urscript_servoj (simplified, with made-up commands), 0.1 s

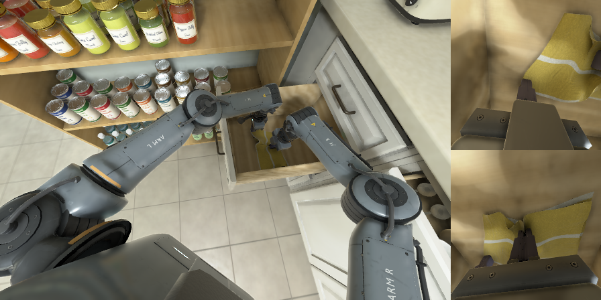R joints 83 0 -116 50 -59 15 12, 589 -23 471, 0 12 -99, -74 -67 -8, 3. L joints 81 -2 -120 34 -65 18 80, 629 107 465, 2 1 -100, -79 -62 -2, 0. Torso joints 316. Base. Head 31 69. Camera 208 29 1183, 31 19 -93, 52 -85 0
right: servoj([1.4495, 0.0082, -2.0228, 0.8681, -1.0373, 0.2596, 0.2171])
right: rq_move(248)
left: servoj([1.4156, -0.0330, -2.0957, 0.5900, -1.1272, 0.3069, 1.4029])
left: rq_move(255)
set_torso([0.316])
set_base([0.000, 0.000, 0.0000])
set_head([0.5481, 1.2013])

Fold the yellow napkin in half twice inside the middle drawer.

right: servoj([1.4504, 0.0163, -2.0198, 0.8849, -1.0441, 0.2550, 0.2221])
right: rq_move(255)
left: servoj([1.4075, -0.0363, -2.1086, 0.5751, -1.1221, 0.3030, 1.3954])
set_base([0.000, 0.000, 0.0001])
